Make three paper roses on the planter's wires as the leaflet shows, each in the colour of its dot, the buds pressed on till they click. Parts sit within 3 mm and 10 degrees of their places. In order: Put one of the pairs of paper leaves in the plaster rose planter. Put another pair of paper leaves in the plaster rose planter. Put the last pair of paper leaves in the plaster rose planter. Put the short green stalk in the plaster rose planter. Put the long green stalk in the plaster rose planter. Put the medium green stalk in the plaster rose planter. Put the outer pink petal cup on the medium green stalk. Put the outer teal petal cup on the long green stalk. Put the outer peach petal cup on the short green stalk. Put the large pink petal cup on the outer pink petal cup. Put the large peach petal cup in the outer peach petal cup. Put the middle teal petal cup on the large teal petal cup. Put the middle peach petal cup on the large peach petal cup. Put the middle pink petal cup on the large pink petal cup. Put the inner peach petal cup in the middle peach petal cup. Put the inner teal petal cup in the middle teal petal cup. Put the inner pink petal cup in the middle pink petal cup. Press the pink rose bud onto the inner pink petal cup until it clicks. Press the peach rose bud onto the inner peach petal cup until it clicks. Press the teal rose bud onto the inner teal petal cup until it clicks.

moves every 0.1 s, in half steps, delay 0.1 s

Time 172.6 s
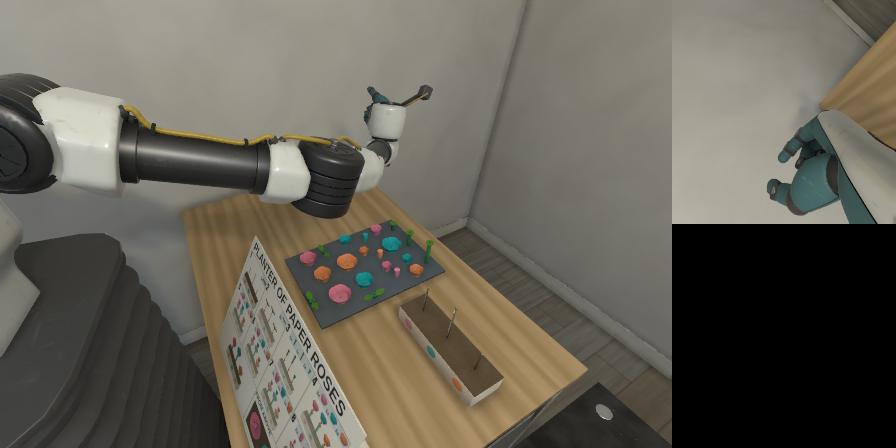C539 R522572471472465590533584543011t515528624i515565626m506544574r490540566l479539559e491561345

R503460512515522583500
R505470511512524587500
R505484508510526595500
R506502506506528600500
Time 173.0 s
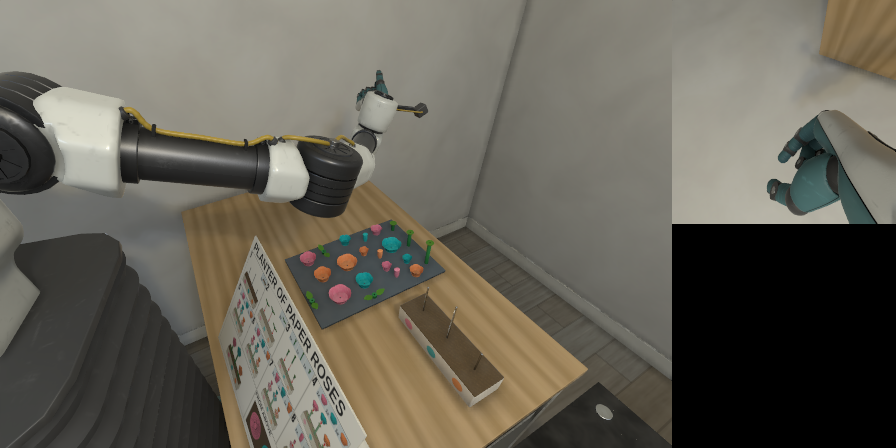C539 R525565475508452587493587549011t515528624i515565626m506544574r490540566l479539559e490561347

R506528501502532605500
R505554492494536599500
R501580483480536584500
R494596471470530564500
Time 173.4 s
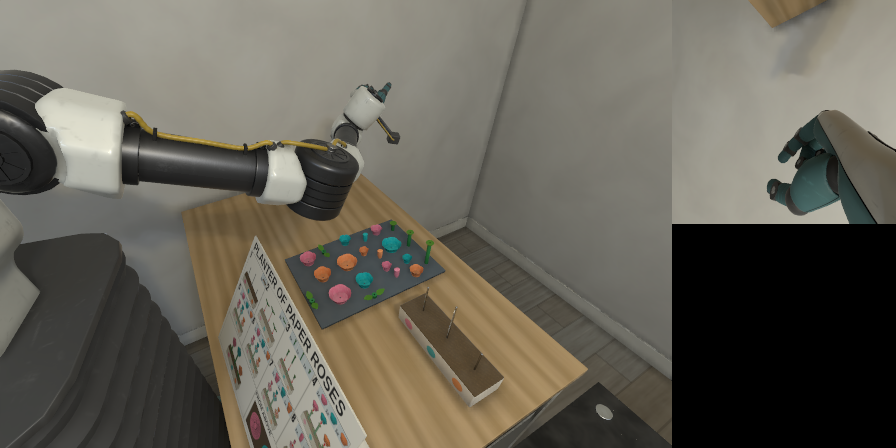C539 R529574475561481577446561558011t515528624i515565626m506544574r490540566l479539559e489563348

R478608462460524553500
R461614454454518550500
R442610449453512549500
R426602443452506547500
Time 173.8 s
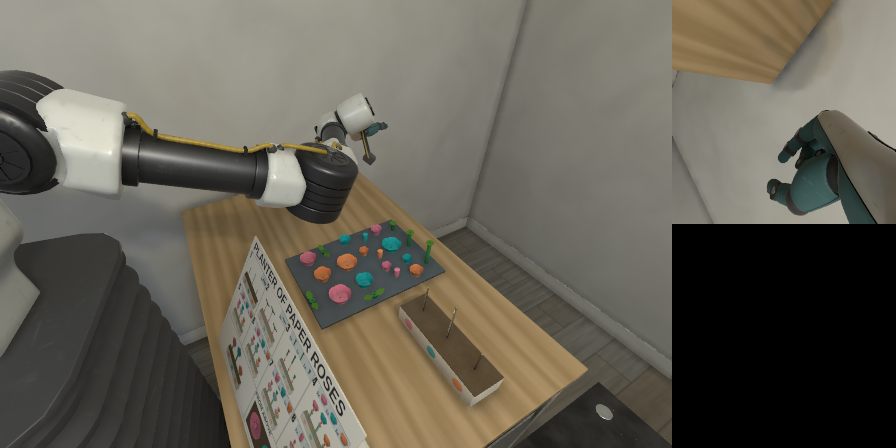C539 R524600467571529564432552552011t515528624i515565626m506544574r490540566l479539559e488564347

R411592438449500546500
R401580433450494544500
R393568428450490544500
R395552427452486540500
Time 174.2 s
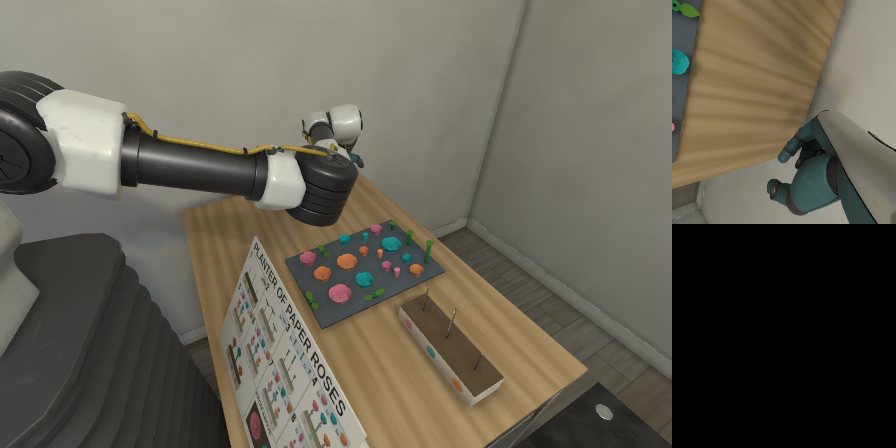C539 R505621453554570547416543533011t515528624i515565626m506544574r490540566l479539559e488565347

R396538426455482538500
R401524425459482536500
R406512427462480533500
R420504433466480529500
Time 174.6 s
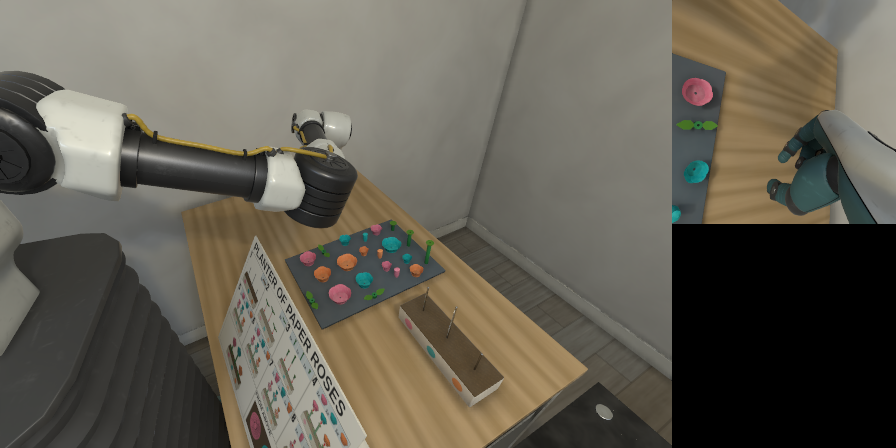C539 R482630437528593526404526511011t515528624i515565626m506544574r490540566l479539559e488566346

R428498439471480525500
R437492445474482523500
R448490452478482518500
R461490461484486515500
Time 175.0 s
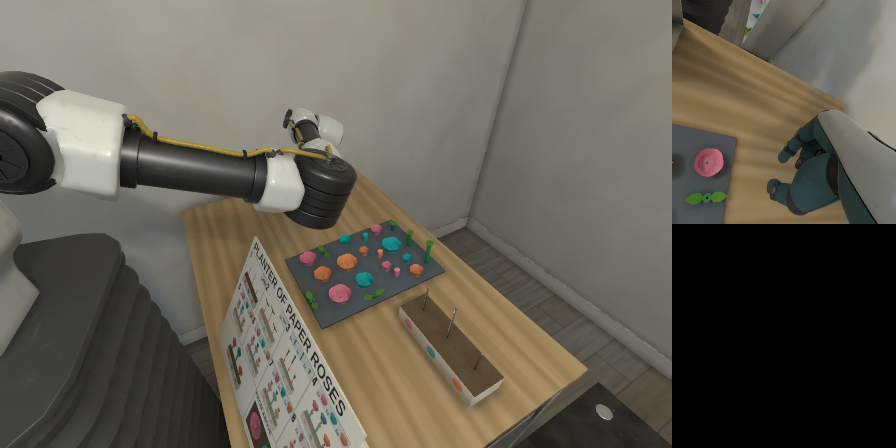C539 R467630423508599508401509493011t515528624i515565626m506544574r490540566l479539559e488566346

R471490469487490513500
R479490478491492508500
R488494489495496503500
R495496496498498501500
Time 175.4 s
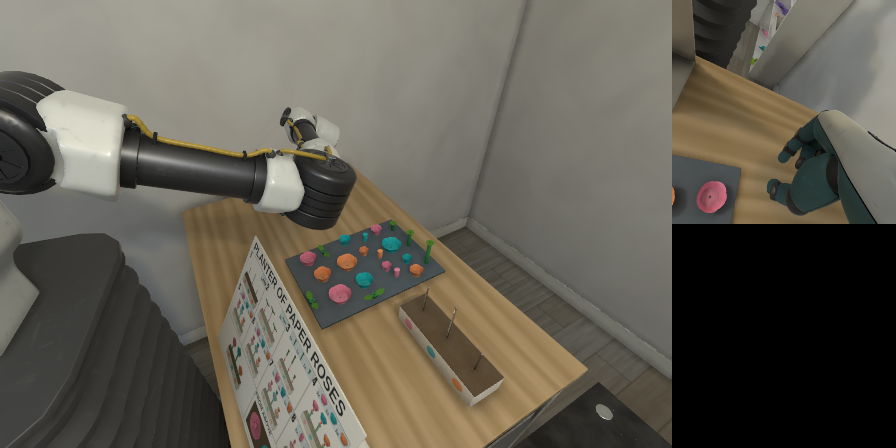C539 R461629417500600501401501485011t515528624i515565626m506544574r490540566l479539559e488566346

hold
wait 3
R497496499
R496494498
hold
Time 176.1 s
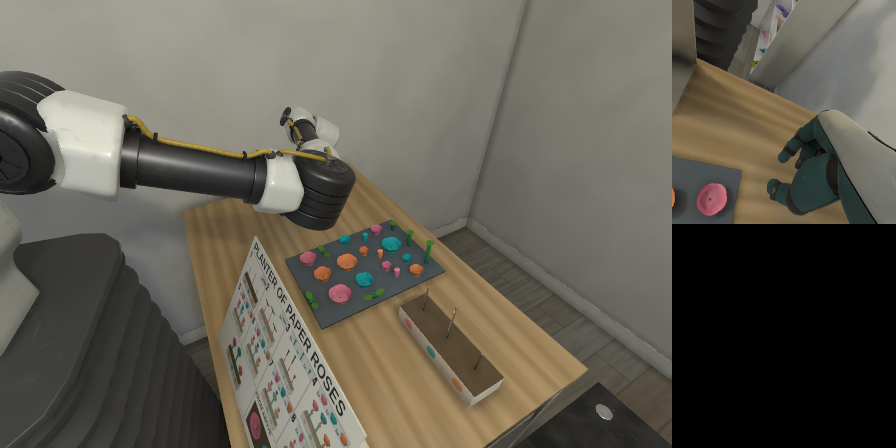C539 R461629417500600500401500485011t515528624i515565626m506544574r490540566l479539559e487567346

hold
hold
R498500494500496500500
R500504488499492498500
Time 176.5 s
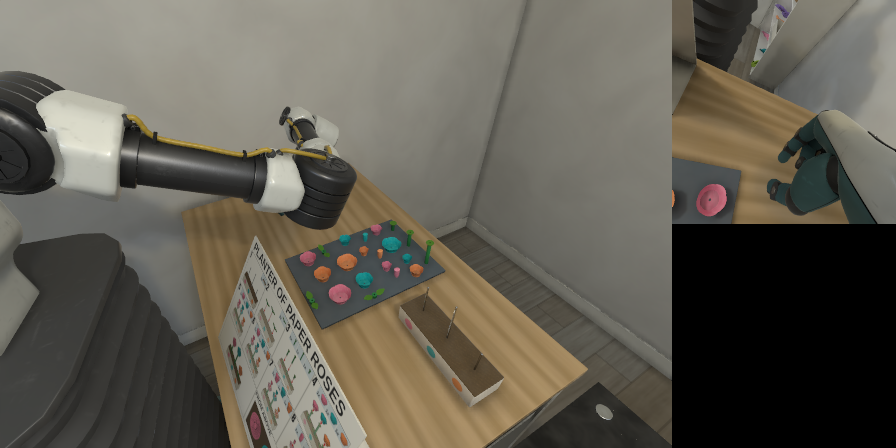C539 R461629417500600500401500485011t515528624i515565626m506544574r490540566l479539559e488566346

R505512478500484496500
R507518467500474496500
R512524455500466496500
R515528448497464495500
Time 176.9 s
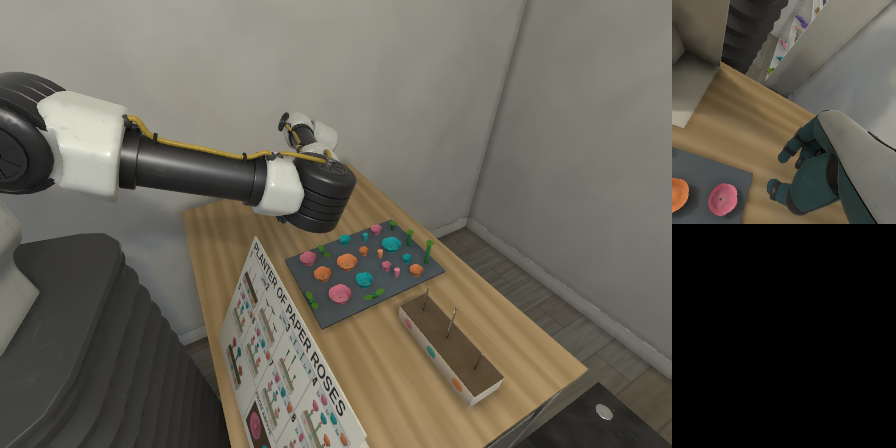C539 R463632412502600500404502471011t515528624i515565626m506544574r490540566l479539559e488567345

R516530443497462495500
R514532439496460498500
R515534434496460500500
R519538429494462502500
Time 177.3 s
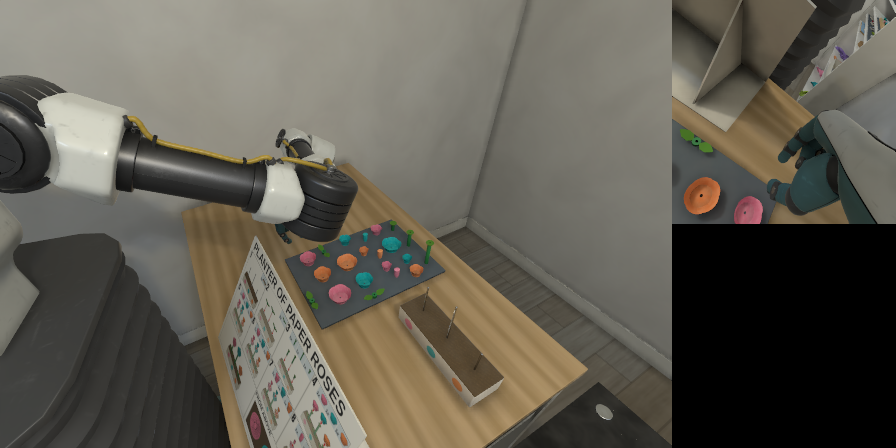C539 R466640400505600499417503445011t515528624i515565626m506544574r490540566l479539559e488568342

R522546422493466504500
R527556419496468505500
R528562425499478506500
R525558439502488503500
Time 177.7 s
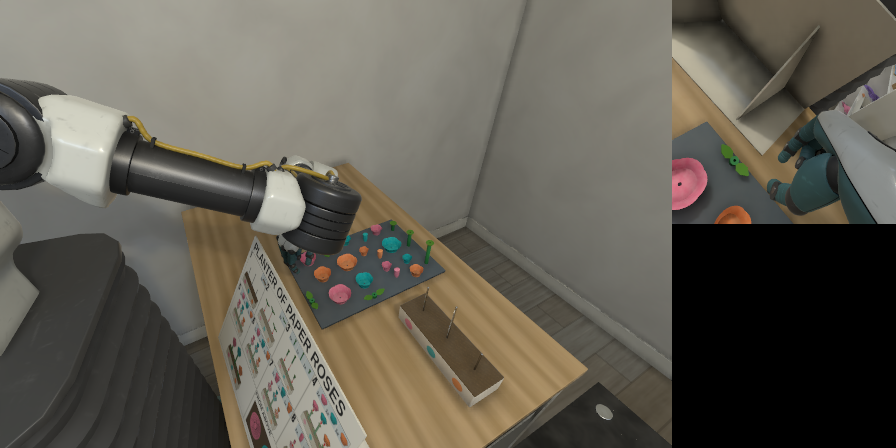C539 R471651384502600497432499426011t515528624i515565626m506544574r490540566l479539559e489569335

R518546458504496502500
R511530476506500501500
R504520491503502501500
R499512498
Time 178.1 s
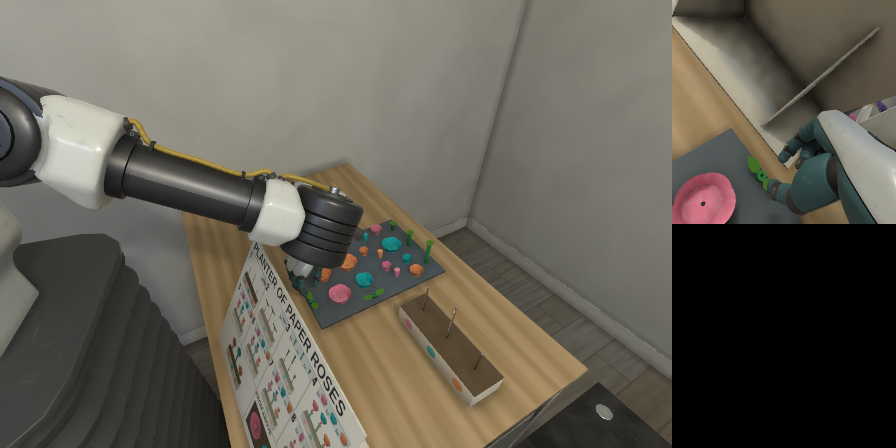C539 R475660376500600500434500424011t515528624i515565626m506544574r490540566l479539559e489570330

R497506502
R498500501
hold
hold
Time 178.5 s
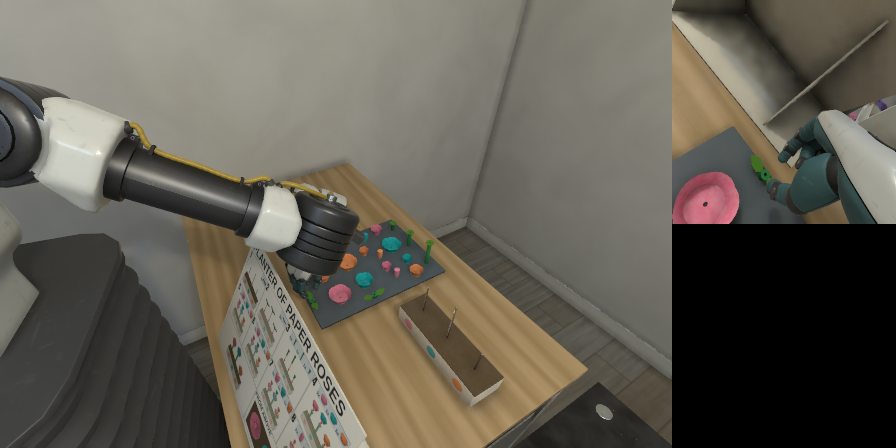C539 R475662376500600500434500425011t515528624i515565626m506544574r490540566l479539559e488573329

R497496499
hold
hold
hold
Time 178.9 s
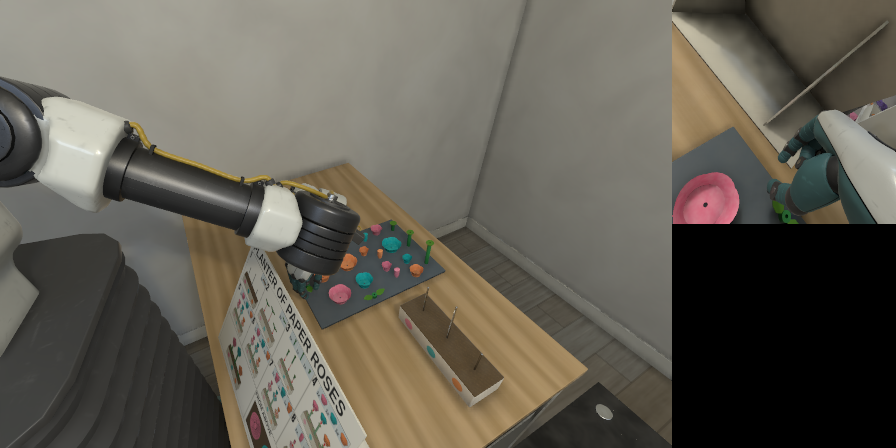C539 R475662376500600500434500425011t515528624i515565626m506544574r490540566l479539559e488573329

R498492501
R498486501
R498482501
R497480499
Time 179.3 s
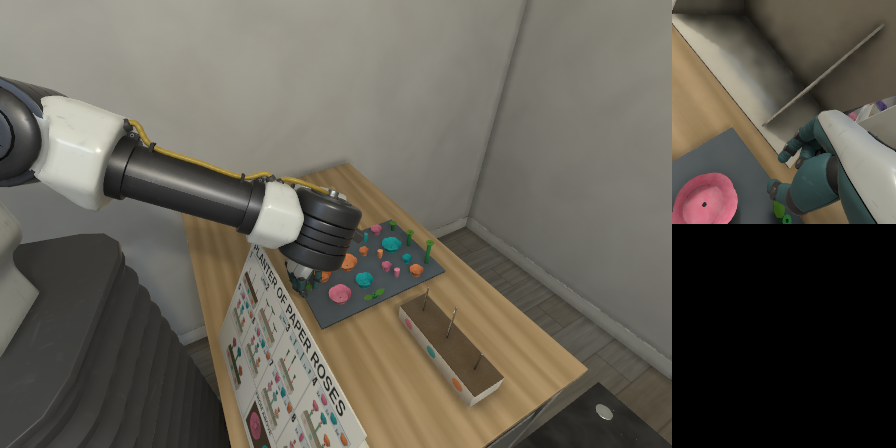C539 R475660376500600500434500425011t515528624i515565626m506544574r490540566l479539559e489571329

R497484499
R500488500
hold
hold
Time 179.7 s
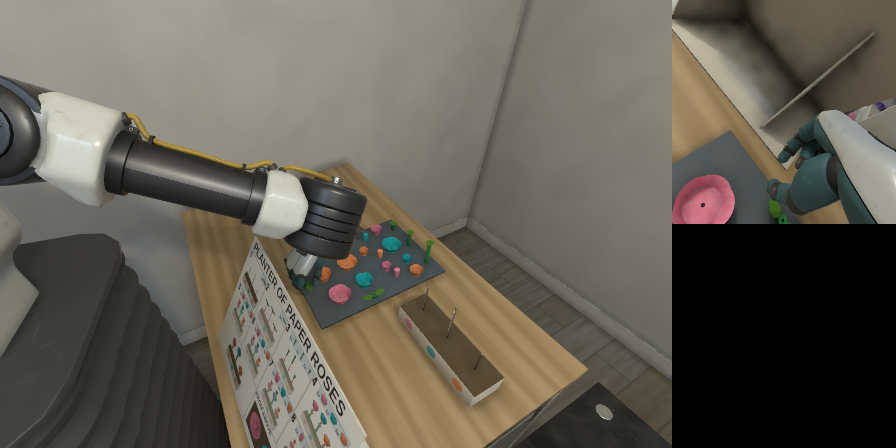C539 R475658376500600500434500425011t515528624i515565626m506544574r490540566l479539559e491567330

hold
B500499505
B500496519
B499493537
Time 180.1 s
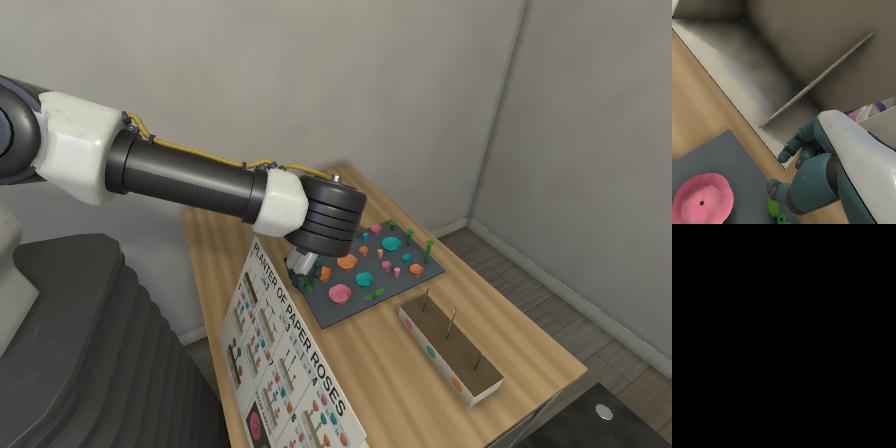C539 R475658377500600500435500424011t515528624i515565626m506544574r490540566l479539559e491567331

B499490550
B499489554
B499490548
B499493533
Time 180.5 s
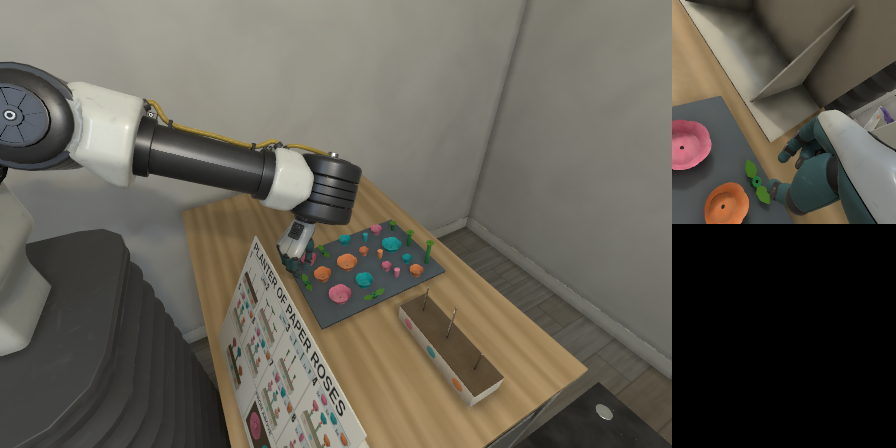C539 R468658392500600500447500415011t515528624i515565626m506544574r490540566l479539559e491567347

B500497514
hold
hold
hold
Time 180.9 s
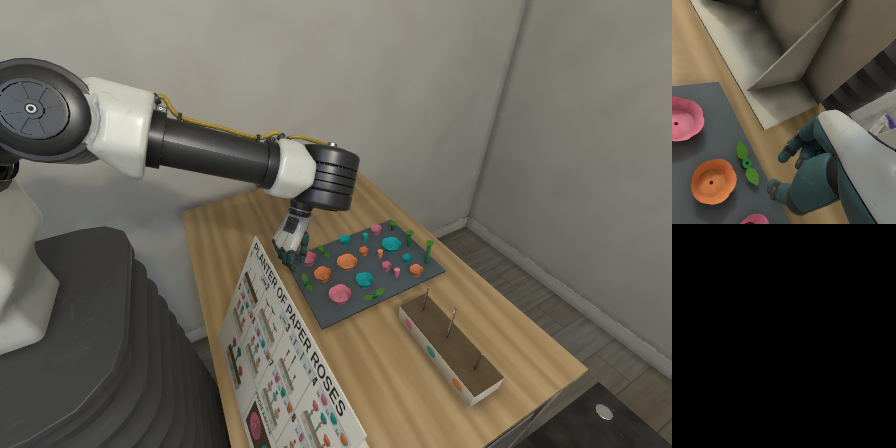C539 R466658396500600500450500413011t515528624i515565626m506544574r490540566l479539559e490567354

R500498500
hold
hold
hold
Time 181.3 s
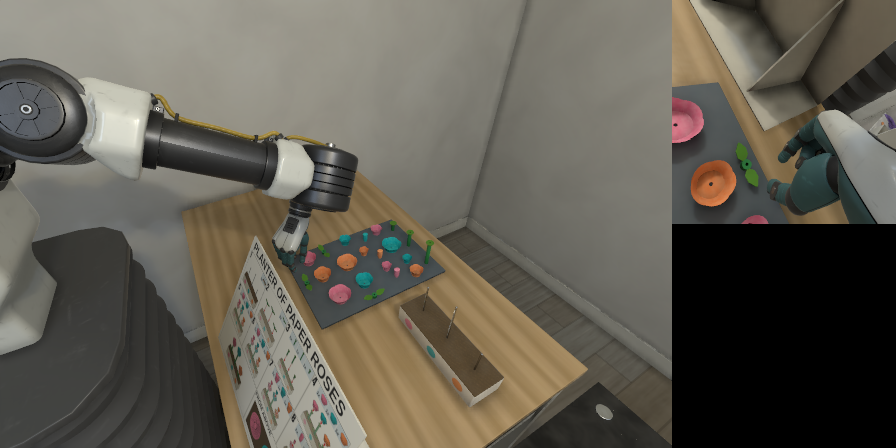C539 R466658396500600500450500413011t515528624i515565626m506544574r490540566l479539559e490567354

hold
R499496498498502497500
R501496497496504493500
R503496493493508488500
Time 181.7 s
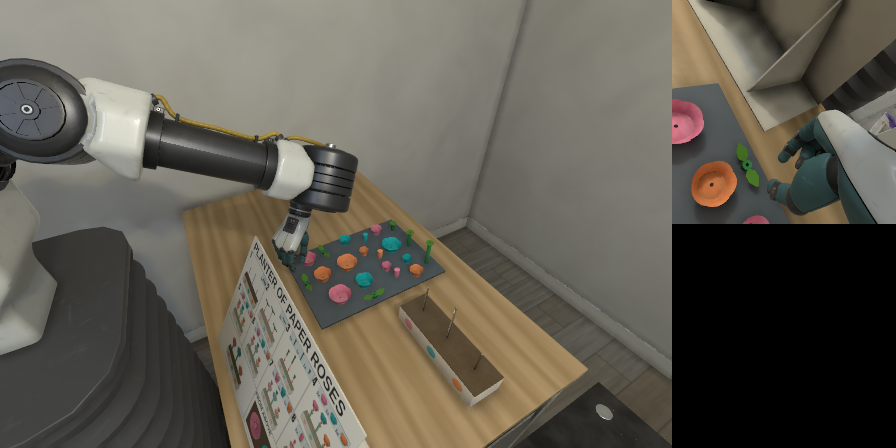C539 R466658395501600499450500414011t515528624i515565626m506544574r490540566l479539559e490567354

R505498490490512485500
R507500489488514481500
R507504489488514481500
R504510491491510486500
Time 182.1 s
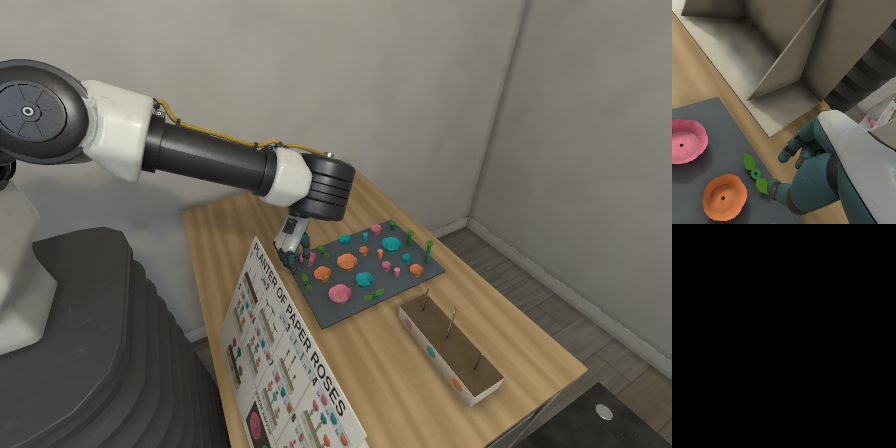C539 R468658393512599491442500418011t515528624i515565626m506544574r490540566l479539559e488570353

R501512494495504492500
R499512498498502497500
R497512499
hold
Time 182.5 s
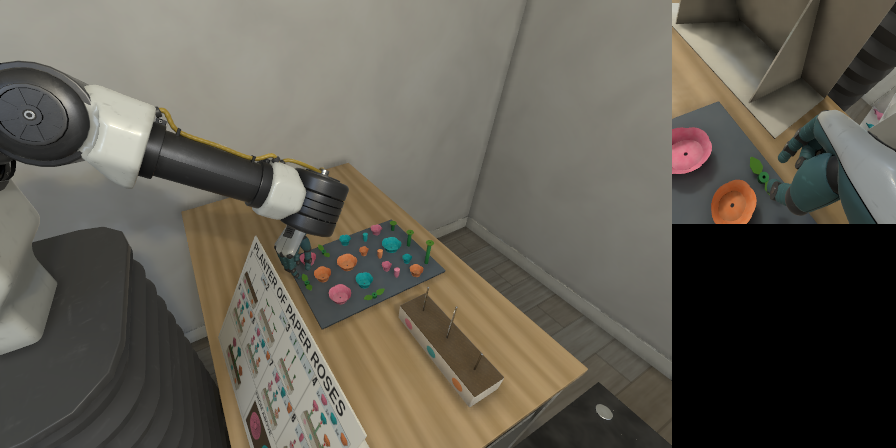C539 R469661392516598487439500421011t515528624i515565626m506544574r490540566l479539559e485576352

hold
hold
hold
R502504499
R505510497
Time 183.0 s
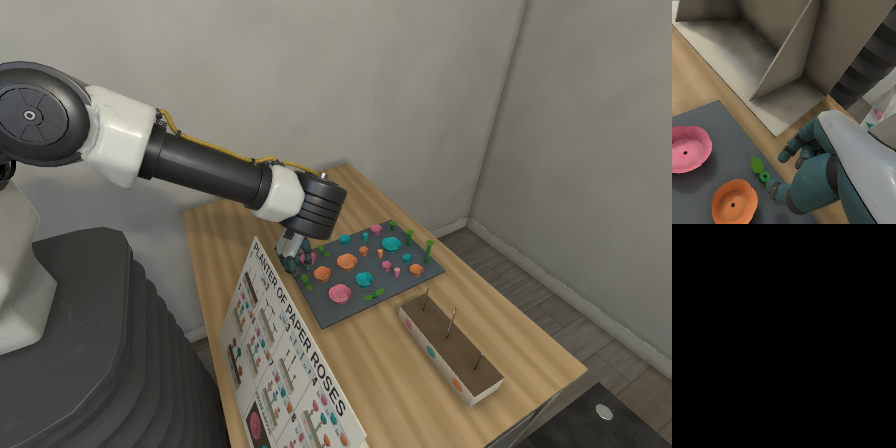C539 R469662392516598487439500421011t515528624i515565626m506544574r490540566l479539559e484578352

R504520495
R502528496
R501530497
R499522498
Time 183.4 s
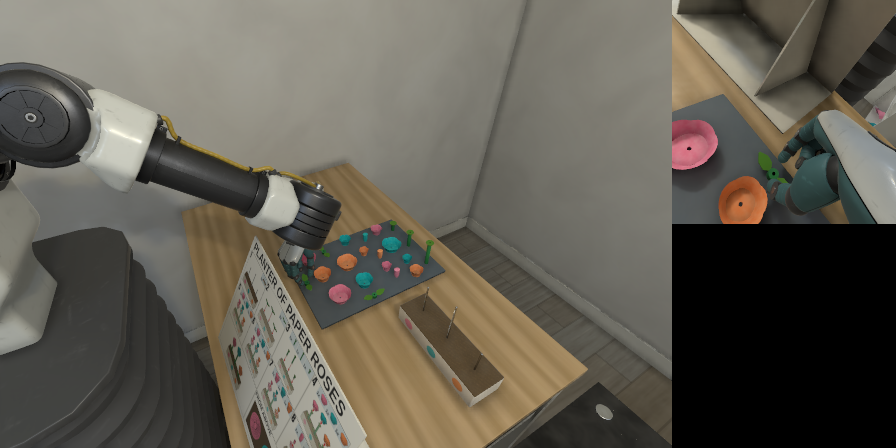C539 R470668391516598487439500421011t515528624i515565626m506544574r490540566l479539559e481582351

R499512498
R498506501
hold
hold
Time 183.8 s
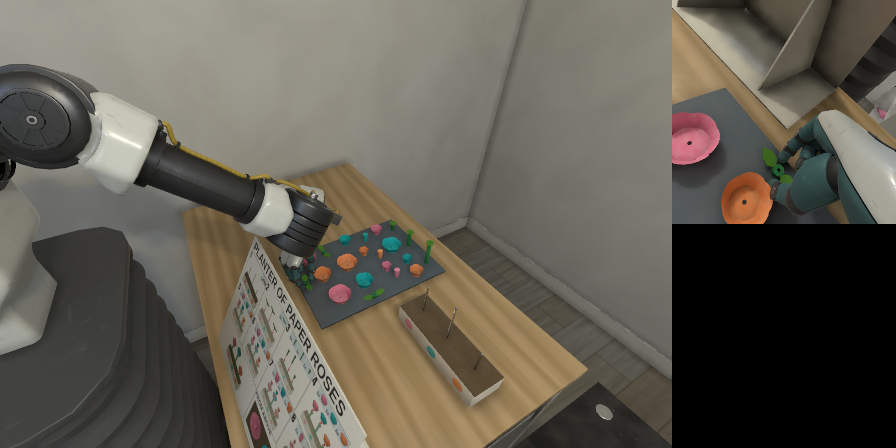C539 R470670391516598487439500421011t515528624i515565626m506544574r490540566l479539559e478586350

hold
Rt500505500i501494500
hold
Rt500505500i501493500
Rt500504500i501492499
Rt500504500
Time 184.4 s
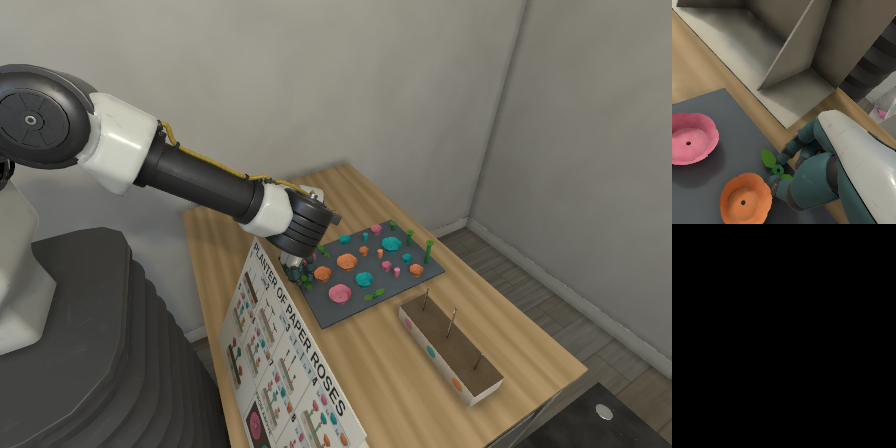C539 R470670391516598487439500421005t515533624i516562626m506543574r490540566l479539559e478586350

Rt500504500
Rt500501499m500500499r500500499
Rr500500498l500500499
Rm500500498
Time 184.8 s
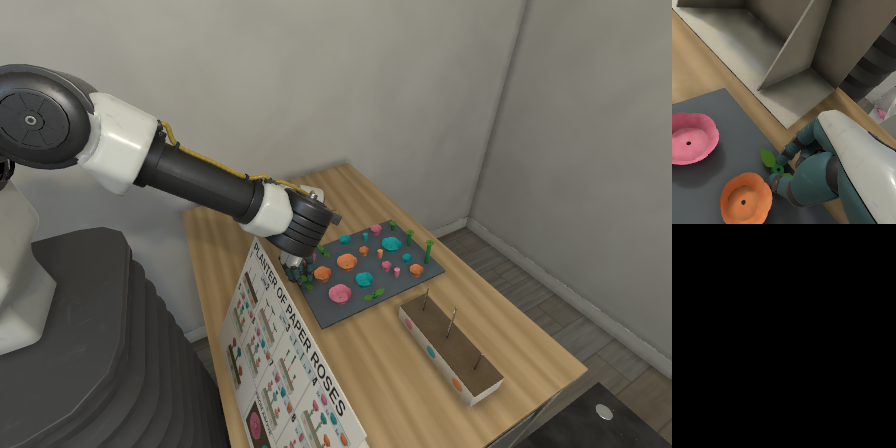C539 R470670391516598487439500421002t515535625i516560626m506543574r490540566l479539559e478586350

hold
hold
R500488500r500501499l501500499
R499474503501502497500
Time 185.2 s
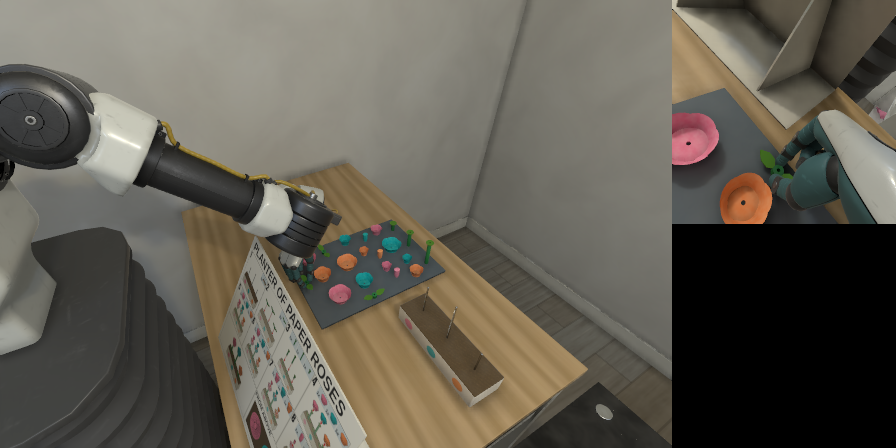C539 R470670391516598487439500421003t515534624i516560626m506544572r490540565l478539558e478586350

R494454513499512498500
R488440529500524500500
R483438548500538500500
R480448562500550500500
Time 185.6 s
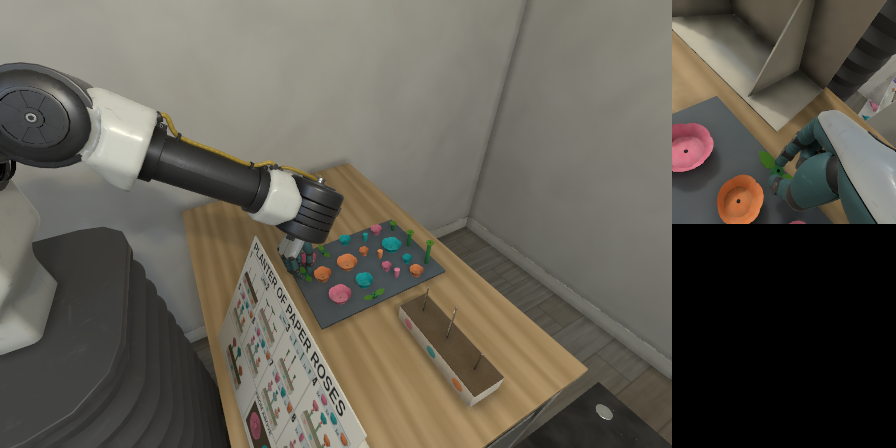C539 R470664393516598486435500424003t515534624i516558626m506543572r490541564l479539558e484578353

R477462569500558500500
R477470569500560500500
R477476569501558502500
R477480569501558502500
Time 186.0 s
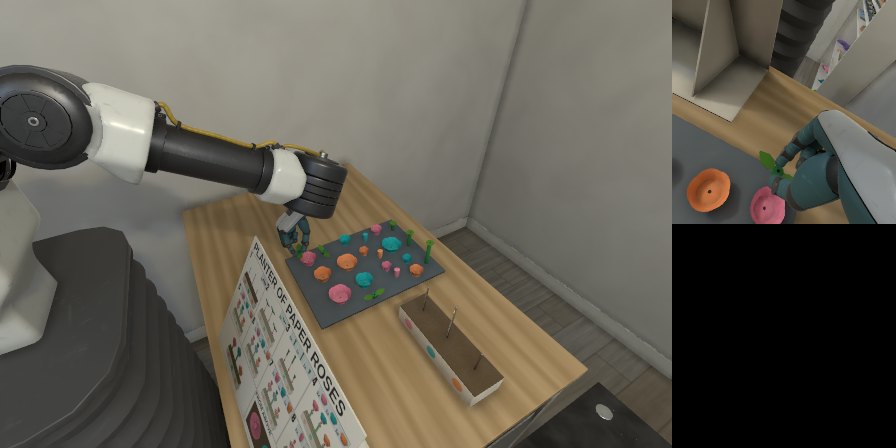C539 R465654408509598480409500458002t515534624i516558626m506543572r490541564l479539558e485572360

R477486569502558499500
R479488568502558499500
R478488566500558500500
R478490566500556500500
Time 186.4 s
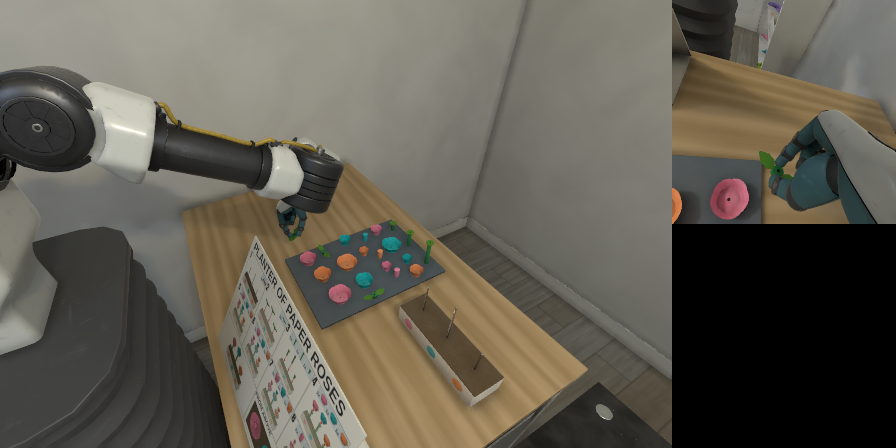C539 R460651422501598479400500499002t515534624i516558626m506543572r490541564l479539558e483572364

R478494559502550499500
R483496548502542499500
R486496535503532501500
R491496523503522501500
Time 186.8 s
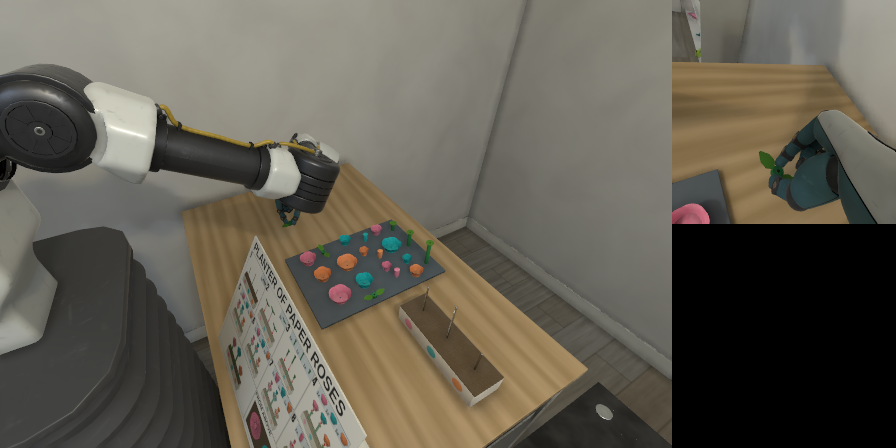C539 R456650435493598479406500535002t515534624i516558626m506543572r490541564l479539558e481574365

R494496513502514499500
R495496508
R497498502500502500500
hold
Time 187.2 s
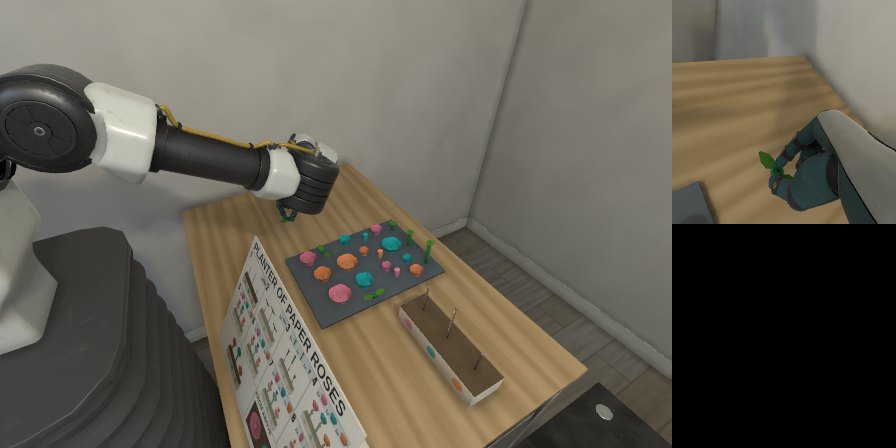C539 R455650439491598481411500546002t515534624i516558626m506543572r490541564l479539558e481574365

hold
hold
B500501496
B502505485
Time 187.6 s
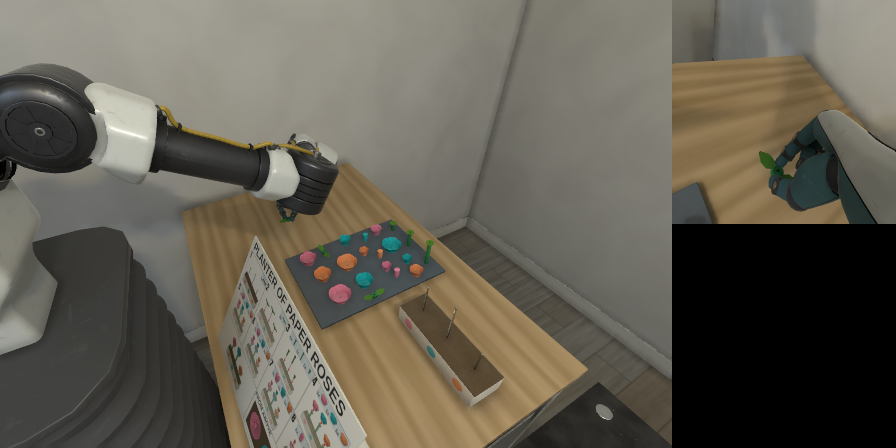C539 R455651439490598481411500546002t515534624i516558626m506543572r490541564l479539558e481574365

B504509469
B506514453
R493494497 B508517441
B509519433
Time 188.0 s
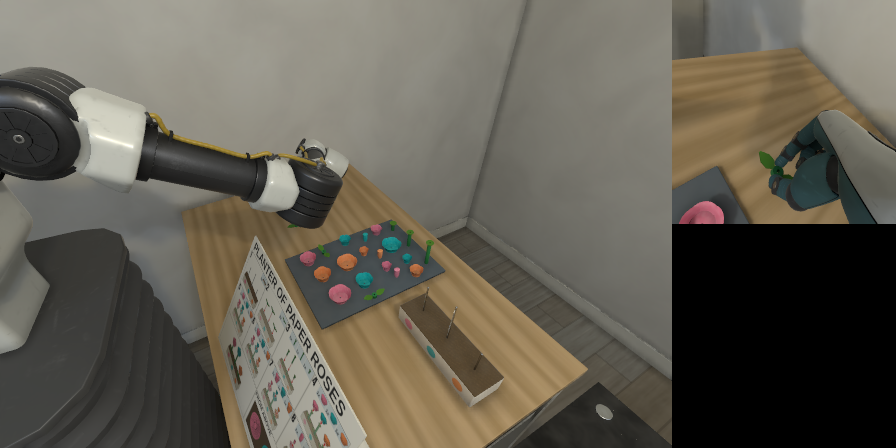C539 R464651430488598482416500555002t515534624i516558626m506543572r490541564l479539558e482574356

B509520431
B509520433
B508518439
B507514450
